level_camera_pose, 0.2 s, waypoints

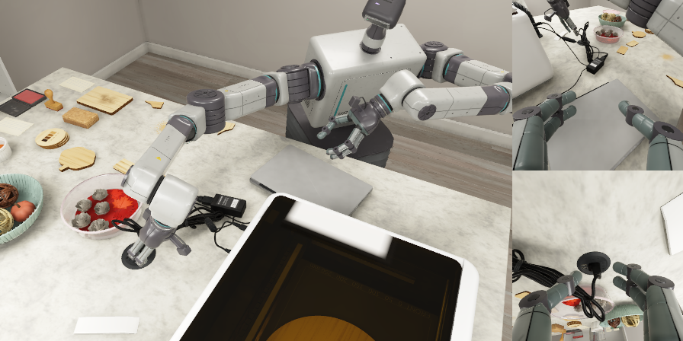R -252 765 551, -41 90 17, -54 -8 -84, 43, tips 0 -31 146, 12 29 147, -12 30 147. L 190 674 823, -78 59 -20, -25 0 97, 60, tips 0 39 145, 12 -38 146, -12 -38 147. Camera 1748, 0 68 73, 100 0 0
R437691388459590517446492416043t500500500i500500500m500500500 L547669456422559480475500597060t500500500i500500500m500500500

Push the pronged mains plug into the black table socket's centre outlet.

R437682385472595512432489428043t500501499m500501500 Lt500501501
